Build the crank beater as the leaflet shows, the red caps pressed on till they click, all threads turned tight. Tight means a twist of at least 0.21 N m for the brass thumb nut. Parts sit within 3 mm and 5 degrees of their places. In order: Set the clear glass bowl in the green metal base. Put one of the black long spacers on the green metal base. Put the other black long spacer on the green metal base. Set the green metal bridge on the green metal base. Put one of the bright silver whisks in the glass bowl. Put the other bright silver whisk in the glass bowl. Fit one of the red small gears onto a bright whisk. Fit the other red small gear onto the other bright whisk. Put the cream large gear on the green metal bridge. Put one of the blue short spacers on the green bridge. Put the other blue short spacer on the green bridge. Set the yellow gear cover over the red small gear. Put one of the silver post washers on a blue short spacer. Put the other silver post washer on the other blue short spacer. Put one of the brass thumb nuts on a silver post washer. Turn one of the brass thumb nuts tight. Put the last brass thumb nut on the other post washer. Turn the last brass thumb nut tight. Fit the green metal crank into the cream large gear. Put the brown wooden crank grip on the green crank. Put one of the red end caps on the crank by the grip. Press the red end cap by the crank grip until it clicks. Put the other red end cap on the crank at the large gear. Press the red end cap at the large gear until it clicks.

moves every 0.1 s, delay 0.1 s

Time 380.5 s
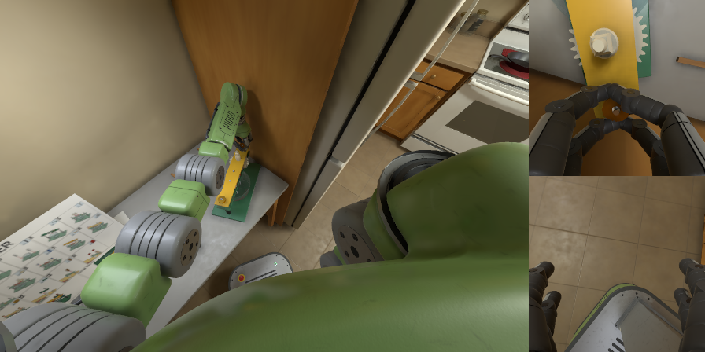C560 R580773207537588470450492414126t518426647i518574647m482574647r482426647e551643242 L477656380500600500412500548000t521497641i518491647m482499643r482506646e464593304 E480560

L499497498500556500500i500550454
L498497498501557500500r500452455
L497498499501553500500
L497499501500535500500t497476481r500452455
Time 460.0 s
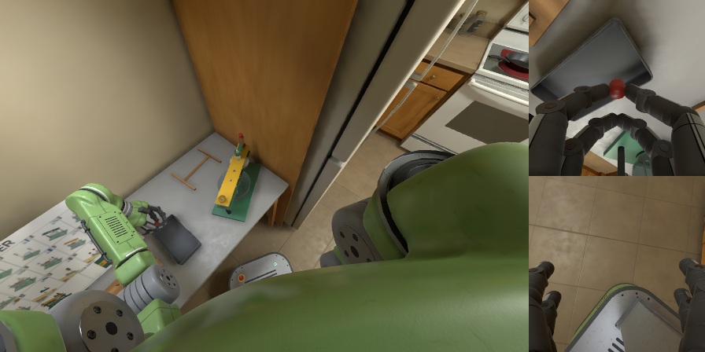C560 R581773208537588471450492414126t518426647i518574647m482574647r482426647e551643243 L400672300523597503480502598012t519514646i518485646m482496647r482506646e438617242 E480560

L533480542501503499500
L533480541
L534480540500502499500
L536480539500502499500
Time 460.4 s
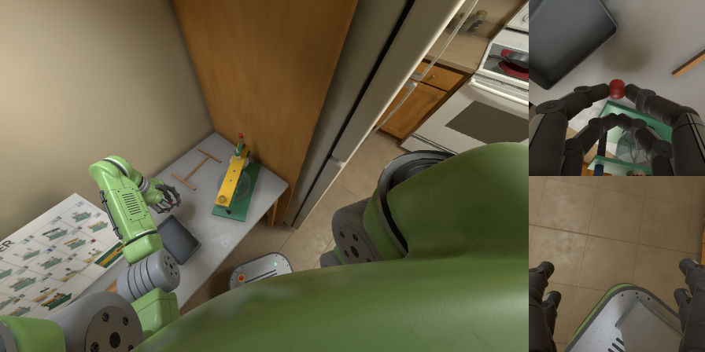C560 R581773208537588471450492414126t518426647i518574647m482574647r482426647e551643243 L414664317524597502483502598012t519514646i518485646m482496647r482506646e438615249 E480560

L536481538500503499500
L538480537501503500500
L539480536501503500500
L540480534500502499500
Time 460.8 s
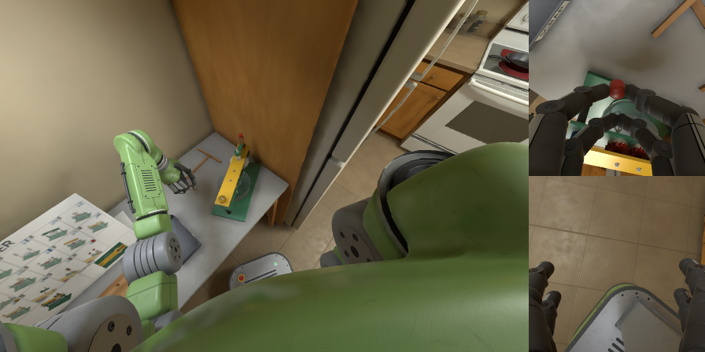C560 R581773208537588471450492414126t518426647i518574647m482574647r482426647e551643243 L429656333524597501487502599012t519514646i518485646m482496647r482506646e439611260 E480560

L540479533500502499500
L541480532500502499500
L543480530501503500500
L543480529501503500500
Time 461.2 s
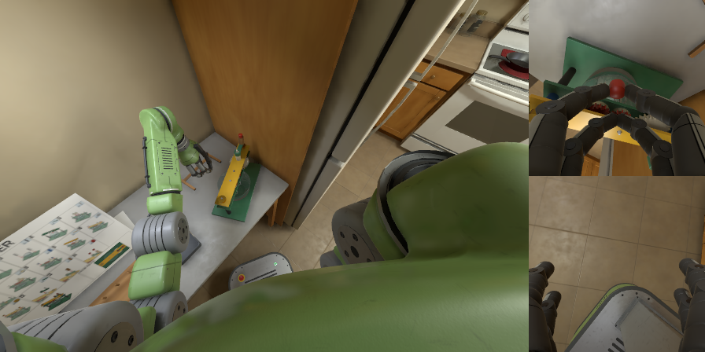C560 R581773208537588471450492414126t518426647i518574647m482574647r482426647e551643243 L446648346525597499490504599012t519514646i518485646m482496647r482506646e443606272 E480560

L544480528
L545480526500502499500
L546480525500502499500e518480526
L545481523501503499500
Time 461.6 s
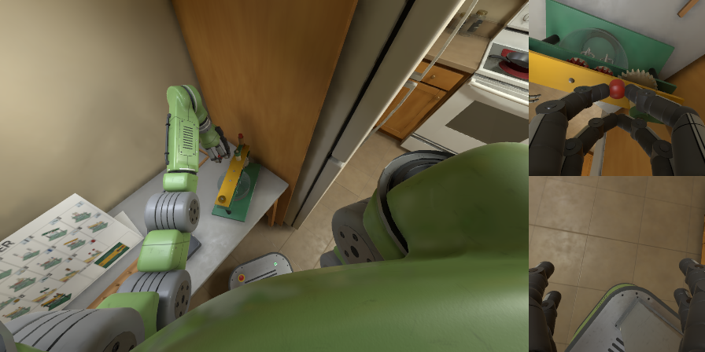C560 R581773208537588471450492414126t518426647i518574647m482574647r482426647e551643243 L464640358524597498494504600012t519514646i518485646m482496647r482506646e449600283 E480560

L544485520
L536495515501502499500
L525504510
L513506505
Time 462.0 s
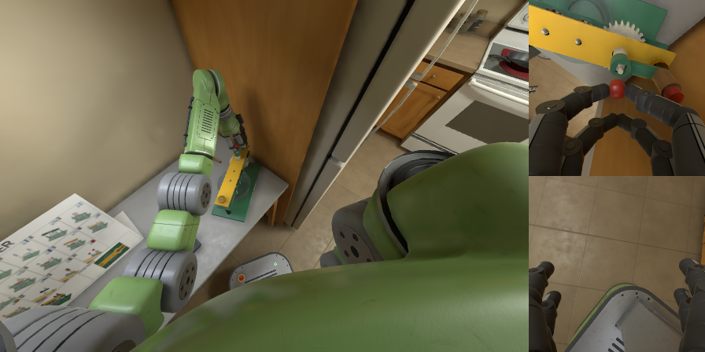C560 R580773208537588471450492414126t518426647i518574647m482574647r482426647e551643243 L480636366525597497497504600012t519514646i518485646m482496647r482506646e457594292 E480560

hold
L499500498500500500500
L498499498
hold
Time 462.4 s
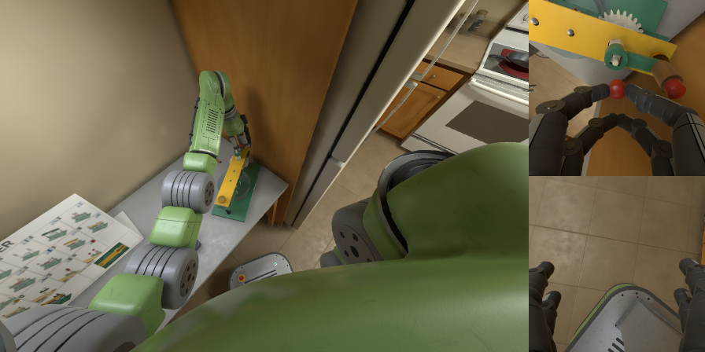C560 R580773208537588471450492414126t518426647i518574647m482574647r482426647e551643243 L483637367525597497497504600012t519514646i518485646m482496647r482506646e459594294 E480560

L498499498
L494501498501500500500
L490503497501500501500
L487505496501500501500
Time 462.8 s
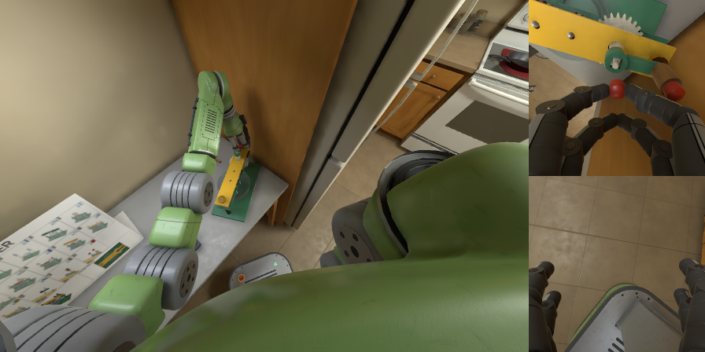C560 R580773208537588471450492414126t518426647i518574647m482574647r482426647e551643243 L481638367525597498497503600012t519514646i518485646m482496647r482506646e458594293 E480560

L487505496501500501500
L492503497
L497501498
L500503498
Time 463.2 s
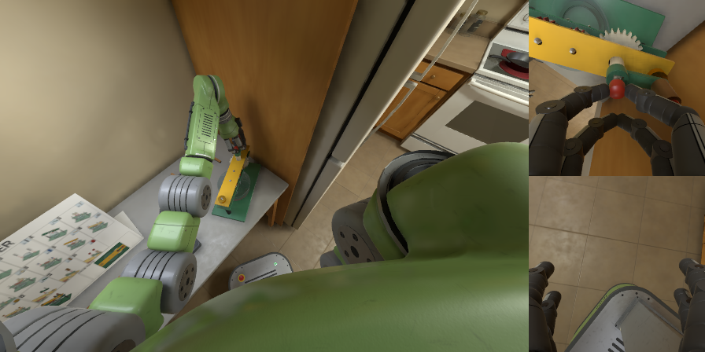C560 R581773208537588471450492414126t518426647i518574647m482574647r482426647e551643243 L477640366524597499497502600012t519514646i518485646m482496647r482506646e457596292 E480560

L500505498
L500507498
L499506499
L499504499
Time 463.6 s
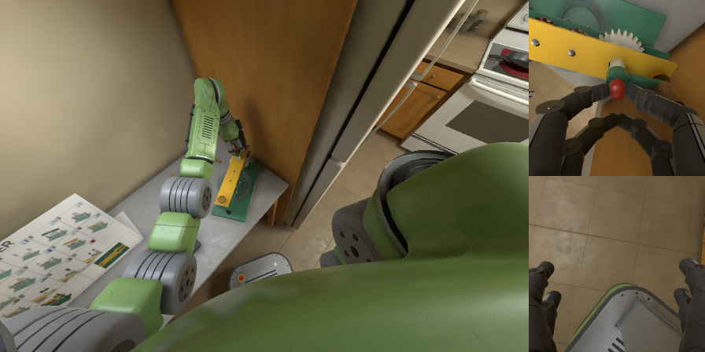C560 R580773208537588471450492414126t518426647i518574647m482574647r482426647e551643243 L477642366523597499497502600012t519514646i518485646m482496647r482506646e456597291 E480560

hold
hold
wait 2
L499499498
hold
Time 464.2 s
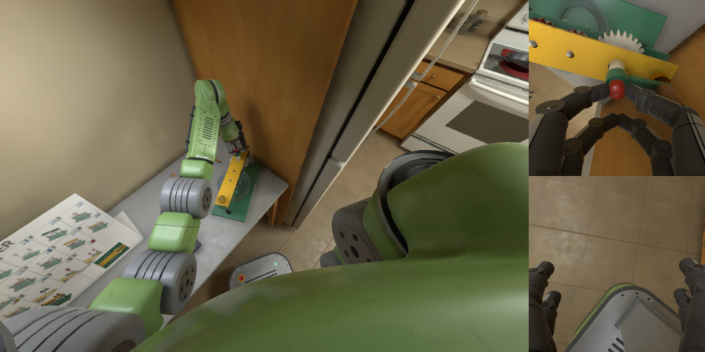C560 R580773208537588471450492414126t518426647i518574647m482574647r482426647e551643243 L477643366523597499497502600012t519514646i518485646m482496647r482506646e456598291 E480560

hold
hold
Lt500495498i500509497m500509496r500491496
Lt500499500i500501500m500501500r500499500
Lt500501500i500499500m500499500r500501500
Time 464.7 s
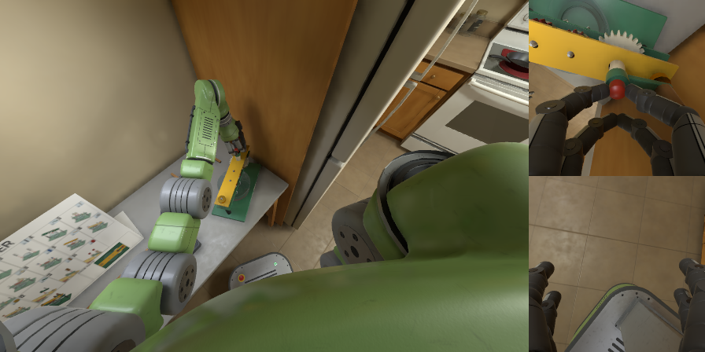C560 R580773208537588471450492414126t518426647i518574647m482574647r482426647e551643243 L477643366523597499497502600013t519515646i518485646m482495647r482507647e456598291 E480560

Lt500501500i500498500m500499500r500501500
Lt500502499i500498499m500498499r500502499
Lt500503499i500498499m500498499r500502499
Lt500506500i500494500m500490500r500510500
Lt500504501i500496501m500487500r500511500
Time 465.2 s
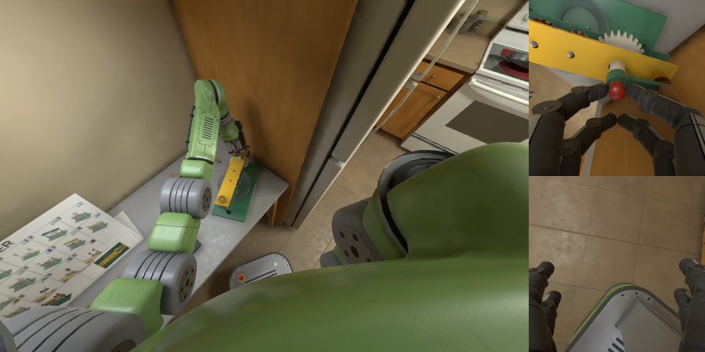C560 R580773208537588471450492414126t518426647i518574647m482574647r482426647e551643243 L477643366523597499497502600019t519517646i518483646m482493647r482509646e456598291 E480560

Lt500501501i500499501
Lr500504500
L500497498t500499500
L500493498
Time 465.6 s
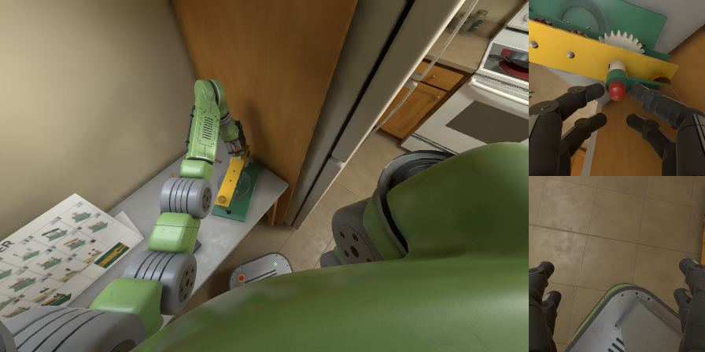C560 R580773208537588471450492414126t518426647i518574647m482574647r482426647e551643243 L477643366523597499497502600025t519521646i518479647m482481647r482519646e456598291 E480560

L500489498
L500488499
L500490499
hold
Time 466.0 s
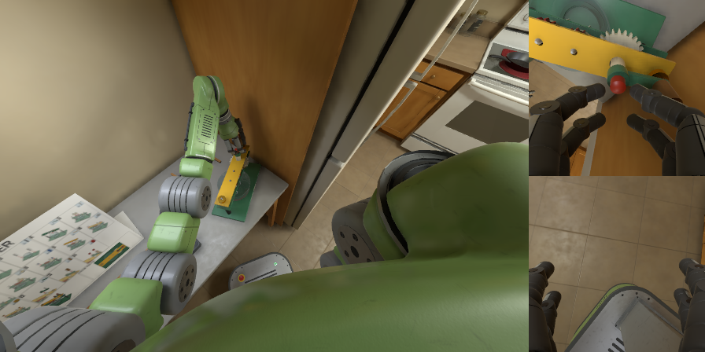C560 R580773208537588471450492414126t518426647i518574647m482574647r482426647e551643243 L477639366523597499497502600024t519520646i518480647m482480647r482519646e456596291 E480560

hold
hold
Lt500495500i500505500m500505500r500496500
hold
Lt500495500i500505500m500505500r500495500
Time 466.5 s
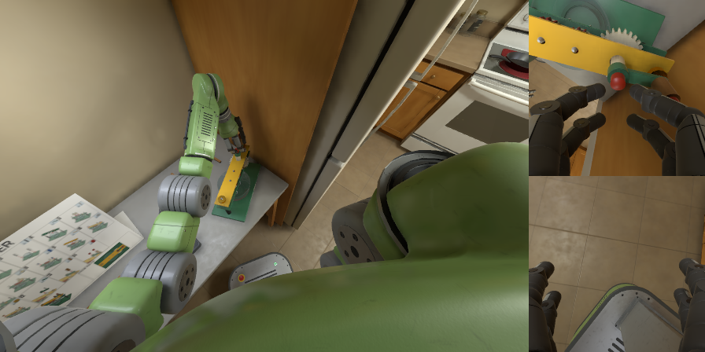C560 R580773208537588471450492414126t518426647i518574647m482574647r482426647e551643243 L477638366523597499497502600022t519519646i518481647m482481647r482519646e456595292 E480560

Lt500495500i500505500m500505500r500495500
Lt500496500i500505500m500505500r500496500
Lt500498500i500502500m500502500r500498500
Lt500493497i500512495m500512495r500489496
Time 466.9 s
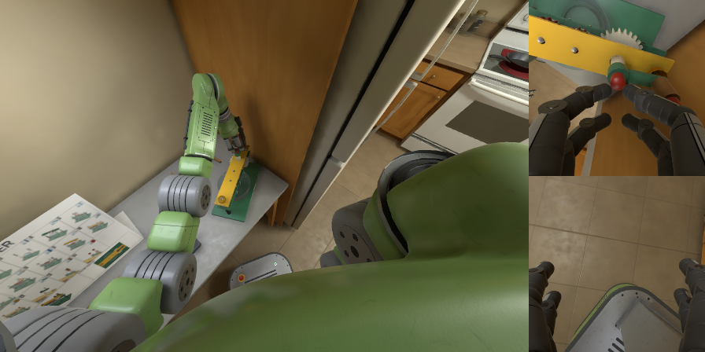C560 R580773208537588471450492414126t518426647i518574647m482574647r482426647e551643243 L477638366523597499497502600009t519512646i518487647m482487647r482513646e456595292 E480560

Lt500498500i500502500m500502500r500498500
Lt500495498i500508497m500508497r500493497
Lt500489495i500516492m500516492r500484492
L499502498t500502501i500497501m500497501r500502501
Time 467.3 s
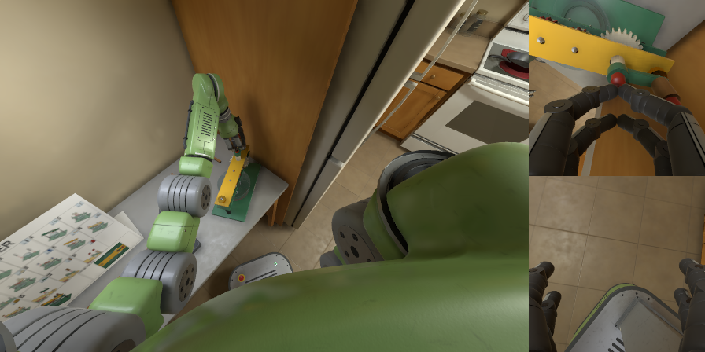C560 R580773208537588471450492414126t518426647i518574647m482574647r482426647e551643243 L477638366523597499497502600000t519507645i518494645m482494645r482507645e456595292 E480560

L499506498r500504502
L499509498m500496502
L500509499
L500510498i500499501
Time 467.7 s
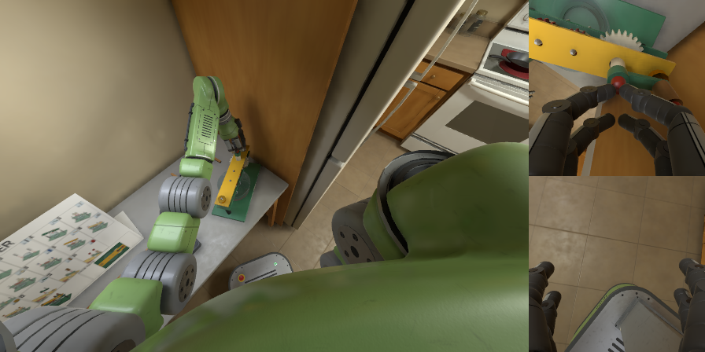C560 R580773208537588471450492414126t518426647i518574647m482574647r482426647e551643243 L477641366523597499497502600003t519509646i518490646m482491646r482510646e456597291 E480560

L500511498
L500514498i500501500m500501500
L500517499t500499500i500506498m500507498r500494498
L500519499t500497499i500508497m500508496r500492497
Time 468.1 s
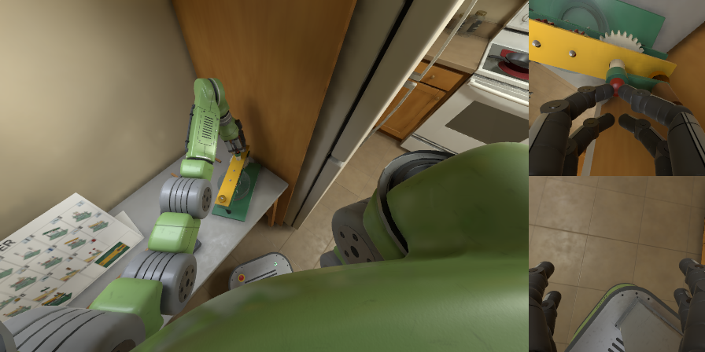C560 R580773209537588471450492414126t518426647i518574647m482574647r482426647e551643244 L477641367523597500497501600003t519508645i518489646m482491646r482510646e456598293 E480560

Lm500507497
hold
hold
L500512499
L500507499
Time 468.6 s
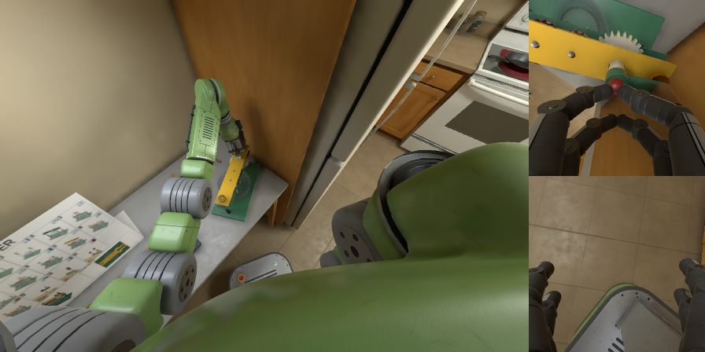C560 R580773209537588471450492414126t518426647i518574647m482574647r482426647e551643244 L477642367522597500497500600003t518507644i518488645m482494645r482507645e456598293 E480560

L500502499
L500498499
L500493499
L500490499i500506498m500503498r500497498
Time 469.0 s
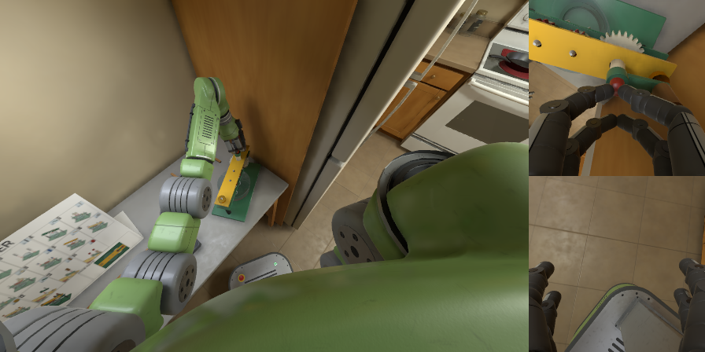C560 R580773208537588471450492414126t518426647i518574647m482574647r482426647e551643243 L477641366523597499497502600003t518508645i518489646m482494645r482507645e457597291 E480560

L500491498t500499500i500501500m500501500r500499500
Lt500505501i500492502m500494501r500505501
Lt500512501i500487501m500488501r500512501
Lt500511501i500489501m500487501r500512501
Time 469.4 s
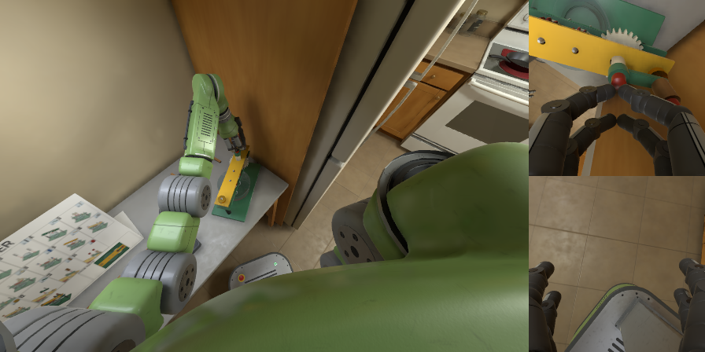C560 R580773208537588471450492414126t518426647i518574647m482574647r482426647e551643243 L477638366523597499497502600005t519510645i518489646m482491646r482509646e456596292 E480560

Lt500508501
hold
hold
L500500499r500501500
L500504499
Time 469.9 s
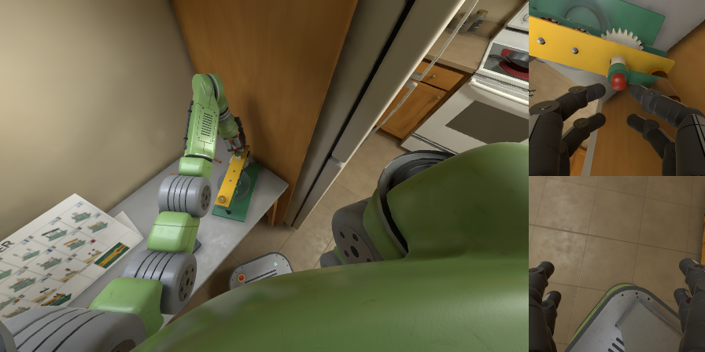C560 R580773208537588471450492414126t518426647i518574647m482574647r482426647e551643243 L477639365523597499497502600024t519520647i518480646m482480647r482520646e456596291 E480560

L500508498
L499510498
L499509498
L499506499
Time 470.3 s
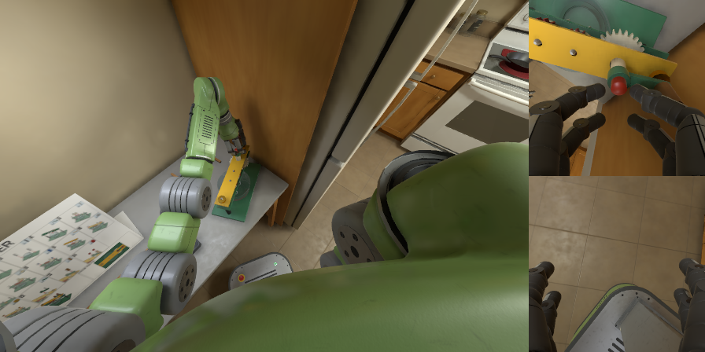C560 R580773208537588471450492414126t518426647i518574647m482574647r482426647e551643243 L477641365523597499497502600024t519520647i518480646m482480647r482520646e456597291 E480560

hold
hold
L500499498t500497500i500502500m500503500r500498500
Lt500495500i500505500m500505500r500495500
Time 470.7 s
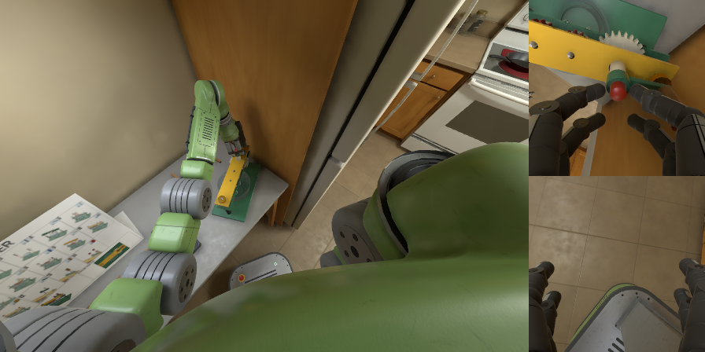C560 R580773208537588471450492414126t518426647i518574647m482574647r482426647e551643243 L477643366523597499497502600024t519520647i518480646m482480647r482520646e456598291 E480560

Lt500495500m500505500
Lt500495500i500505500m500505500r500495500
Lt500495500i500505500m500505500r500495500
Lt500500499i500500499m500505500r500495500
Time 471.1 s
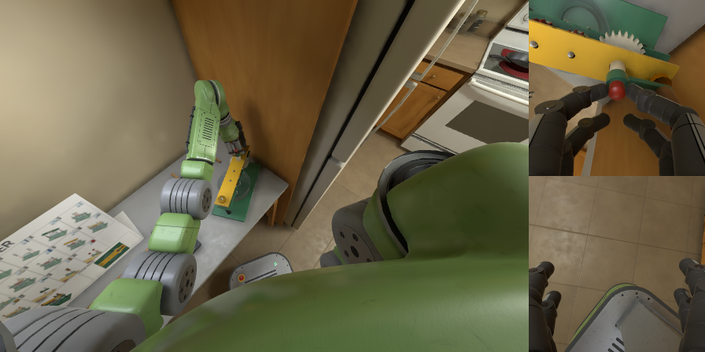C560 R580773208537588471450492414126t518426647i518574647m482574647r482426647e551643243 L477643365523597499497502600015t519515647i518484647m482486647r482515647e456598291 E480560

Lt500501499i500500499m500505500r500495500
Lm500505500r500495500
Lm500505500r500495500
Lm500505500r500495500
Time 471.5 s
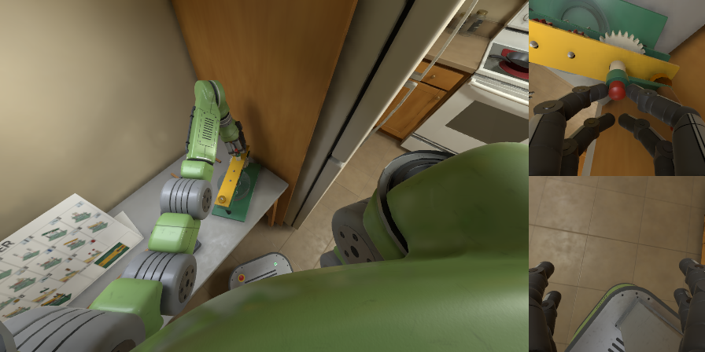C560 R580773208537588471450492414126t518426647i518574647m482574647r482426647e551643243 L477643365523597499497502600016t519516646i518483646m482491647r482509647e456598291 E480560

Lt500498500i500503500m500503499r500498499
Lt500495499i500507498m500506497r500494497
hold
Lt500495498i500507498m500506497r500494497
Lm500506497
hold
Lr500494498
hold
L500497499
L500494499
hold
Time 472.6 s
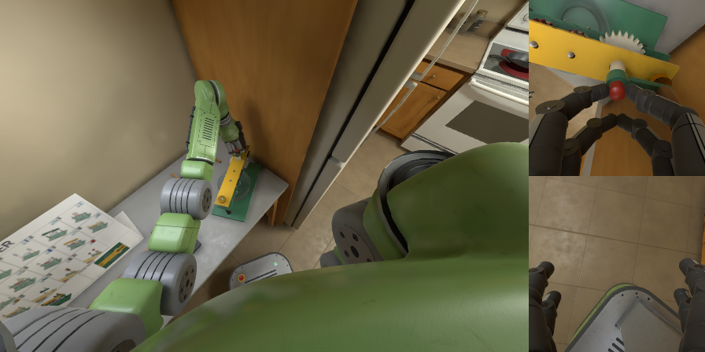C560 R580773208537588471450492414126t518426647i518574647m482574647r482426647e551643243 L477643365523597499497502600014t519515646i518485647m482494646r482507646e456598291 E480560

hold
hold
hold
L499501498
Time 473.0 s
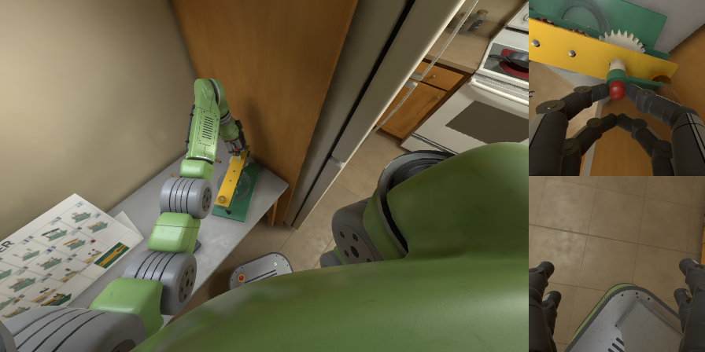C560 R580773208537588471450492414126t518426647i518574647m482574647r482426647e551643243 L477642365524597499497502600014t519515646i518485647m482494646r482507646e456598291 E480560

L499503498t500496499i500505498m500505498r500495498
Lt500499499i500502499m500502499r500498499
Lt500501500i500499500m500499500r500501500
Lt500501500i500499500m500499500
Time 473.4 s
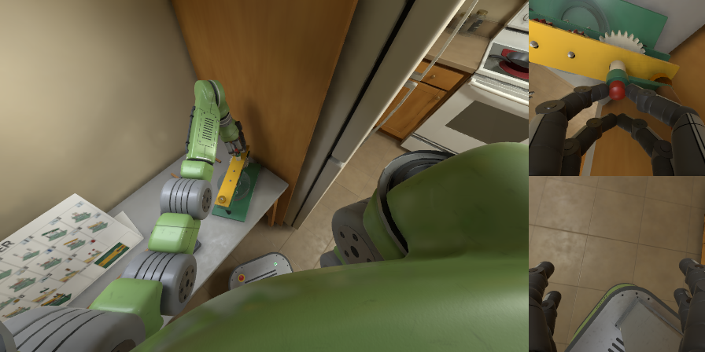C560 R580773208537588471450492414126t518426647i518574647m482574647r482426647e551643243 L477643365524597499497502600015t519516646i518485647m482494646r482507646e456598291 E480560

Lt500502500i500498500m500498500r500502500
Lt500502500i500497500m500498500r500503500
Lt500505500i500494500m500493500r500507500
L500500499t500505500m500488500r500512500
Lt500503500i500498500m500489500
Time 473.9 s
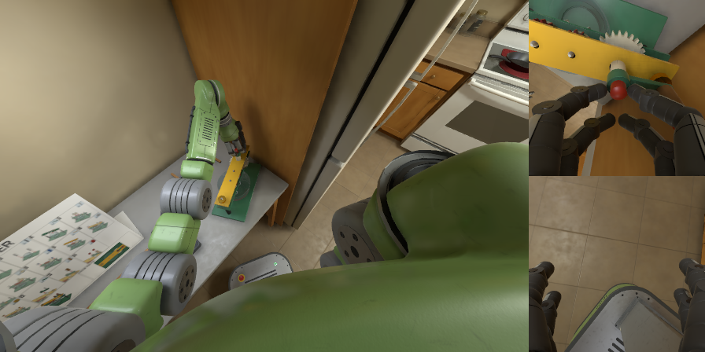C560 R580773208537588471450492414126t518426647i518574647m482574647r482426647e551643243 L477643365523597499497502600022t519519647i518481647m482490646r482511646e456598291 E480560

Lt500499500
L500497498t500501500i500499500m500495500r500505500
L499489498t500507500i500493500m500491500r500509500
L499479497500500501500t500513500i500488500m500487500r500513500
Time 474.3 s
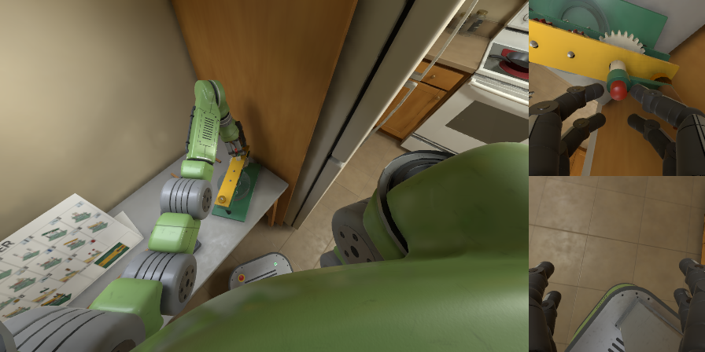C560 R580773208537588471450492414126t518426647i518574647m482574647r482426647e551643243 L477643365523597499497502600027t519521647i518478647m482479646r482521646e456598291 E480560

L499472496500500502500t500514500i500485500m500485500r500515500
L500471495500500503500r500510500
L499471492500500504500i500494500
L499472490501500505500
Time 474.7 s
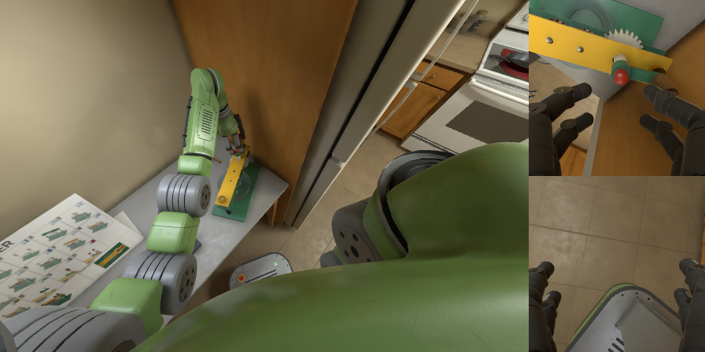C560 R580773208537588471450492414126t518426647i518574647m482574647r482426647e551643243 L477633365521598499497502600056t519536647i518464647m482464646r482536647e457593291 E480560

L498473486501500507500e506478490
L498476483500500509500e507477487
L498479480500500512500
L498485480500500512500
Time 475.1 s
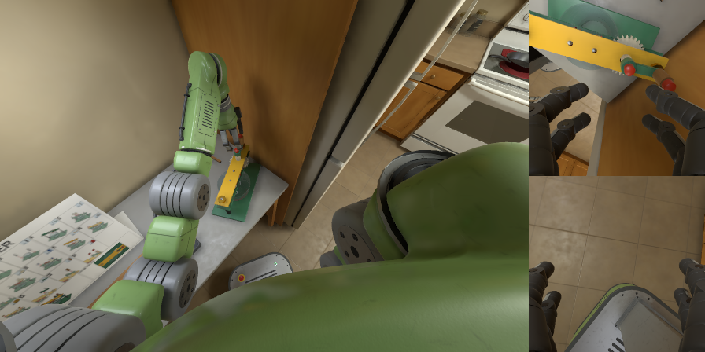C560 R580773208537588471450492414126t518426647i518574647m482574647r482426647e551643243 L476623360512599500496500600059t519538647i518462647m482462646r482537646e459585287 E480560

L498491486500500508500
hold
hold
hold
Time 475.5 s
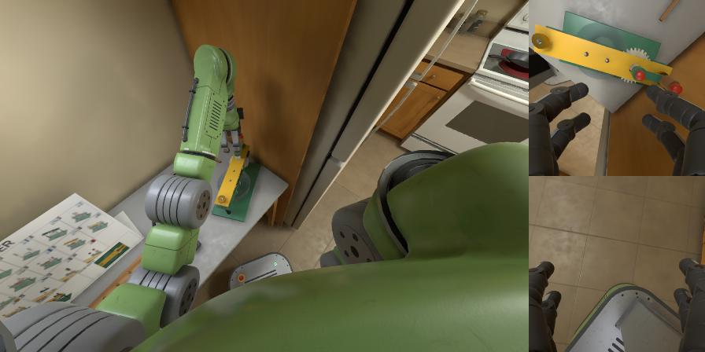C560 R580773208537588471450492414126t518426647i518574647m482574647r482426647e551643243 L475618355500600501496499600059t519538647i518462647m482462646r482537646e461581283 E480560

hold
hold
L500499498
hold
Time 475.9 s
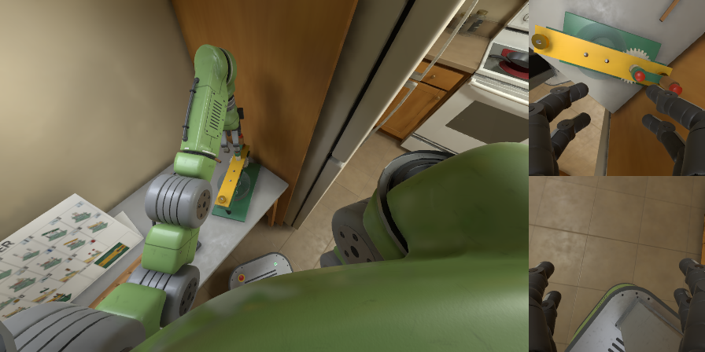C560 R580773208537588471450492414126t518426647i518574647m482574647r482426647e551643243 L475619355501600500496500600059t519538647i518462647m482462646r482537646e461581283 E480560

hold
hold
hold
hold
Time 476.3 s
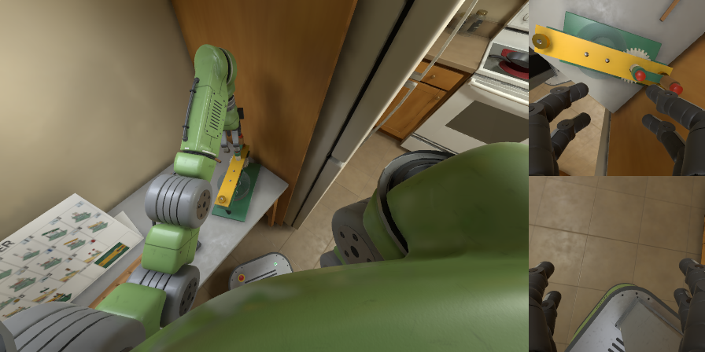C560 R580773208537588471450492414126t518426647i518574647m482574647r482426647e551643243 L475619355501600500496500600059t519538647i518462647m482462646r482537646e461581283 E480560

hold
hold
hold
hold
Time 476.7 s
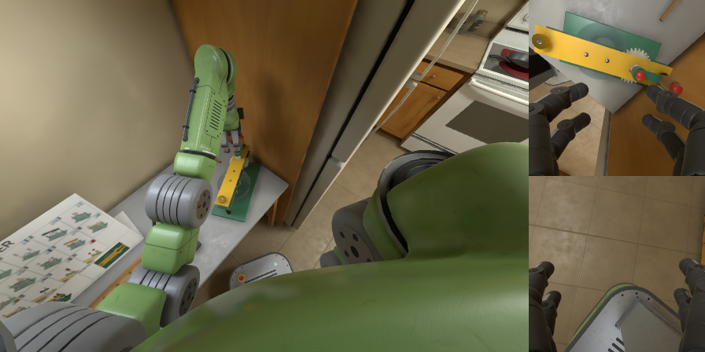C560 R580773208537588471450492414126t518426647i518574647m482574647r482426647e551643243 L475619355501600500496500600059t519538647i518462647m482462646r482537646e461581283 E480560

hold
hold
hold
hold
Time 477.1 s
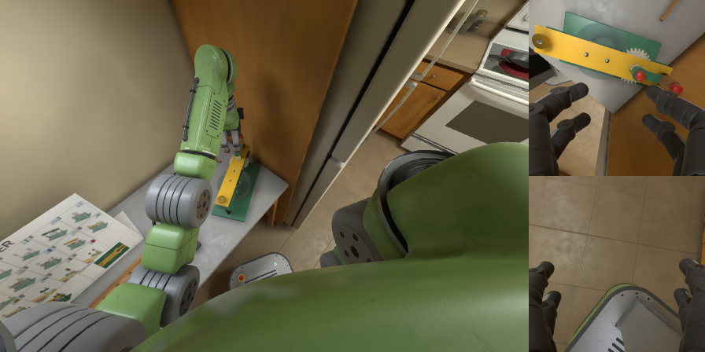C560 R580773208537588471450492414126t518426647i518574647m482574647r482426647e551643243 L475619355501600500496500600059t519538647i518462647m482462646r482537646e461581283 E480560

done
